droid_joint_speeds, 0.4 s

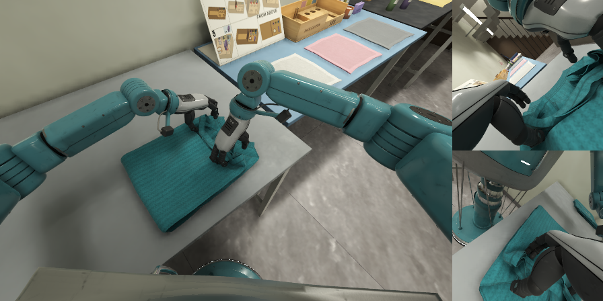R joints 80 13 -79 81 93 -82 -66, 455 -2 42, 13 -15 -98, -63 75 -20, 60, tips 15 9 124, 21 84 125, 4 85 125. L joints 60 38 -59 95 63 -44 -4, 574 95 42, 15 -19 -97, -62 74 -24, 60, tips 15 -9 124, 21 -84 125, 4 -84 125. Torso joints 251. Base. Head 3 56. Camera 162 4 493, 56 3 -83, 5 -100 0

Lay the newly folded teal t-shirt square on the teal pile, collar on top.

[0.00, 0.04, 0.03, -0.06, 0.02, -0.03, -0.10, 0.37, 0.000, 0.000, 0.000, 0.000, 0.000, 0.000, 0.000, 0.000, 0.000, 0.05, -0.12, -0.01, -0.13, -0.02, -0.01, -0.01, 0.38, 0.000, -0.002, 0.003, 0.000, 0.000, 0.000, 0.000, 0.000, 0.000, 0.000, 0.000, 0.000, 0.000, 0.00, 0.00]
